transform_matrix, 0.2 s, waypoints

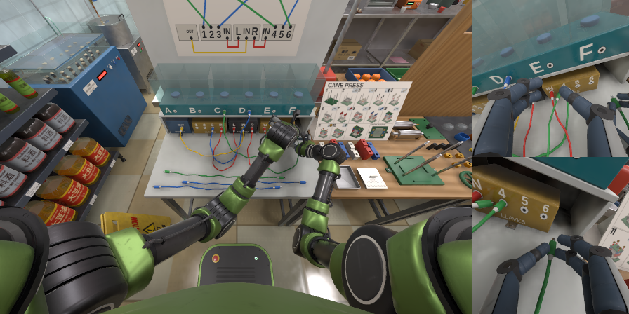R 660 -326 879, 90 -3 -43, 15 -91 38, 8, tips 0 -9 145, 12 20 146, -12 12 146. L 649 -198 1009, 91 8 -40, -9 -92 -39, 26, tips 0 22 146, 12 -21 146, -12 -21 147. Base. Head 0 55. Camera 106 -2 1503, 57 0 -82, 0 -100 0
right matrix: 0.398 0.152 0.905 0.660 0.407 -0.913 -0.026 -0.326 0.822 0.379 -0.425 0.879; gripper: 0.008; thumb: 0.000 -0.009 0.145; index: 0.012 0.020 0.146; middle: -0.012 0.012 0.146
left matrix: 0.395 -0.094 0.914 0.649 -0.392 -0.917 0.075 -0.198 0.831 -0.388 -0.399 1.009; gripper: 0.026; thumb: 0.000 0.022 0.146; index: 0.012 -0.021 0.146; middle: -0.012 -0.021 0.147
base: 0.000 0.000 0.000
head: -0.002 0.958

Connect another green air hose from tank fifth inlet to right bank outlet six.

right matrix: 0.399 0.152 0.904 0.660 0.407 -0.913 -0.026 -0.326 0.821 0.379 -0.426 0.879; gripper: 0.000; thumb: 0.000 0.003 0.139; middle: -0.012 -0.008 0.137
left matrix: 0.446 0.045 0.894 0.599 -0.333 -0.919 0.212 -0.175 0.830 -0.393 -0.395 1.018; middle: -0.012 -0.022 0.146
